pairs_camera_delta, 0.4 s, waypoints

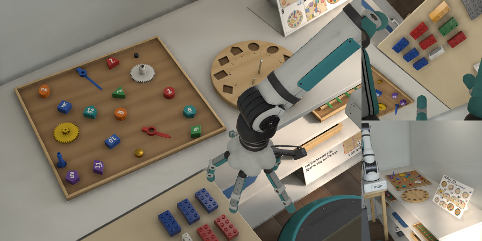R 145 131 1232, -1 61 79, -87 39 -32, 136, tips 0 -76 147, 112 -37 129, 45 61 147, -45 61 147, -112 -37 129. Base. Camera 1316, 2 -61 -79

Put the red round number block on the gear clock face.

position x=-29 y=-81 z=+61 rotation rx=+0.2 ry=-0.1 rz=+0.1 grip=-28 thumb thumb_x=+0 thumb_y=+10 thumb_z=+0 index index_x=+0 index_y=+0 index_z=+0 middle middle_x=-10 middle_y=-14 middle_z=+0 ring ring_x=+10 ring_y=-14 ring_z=+0 little little_x=+0 little_y=+0 little_z=+0
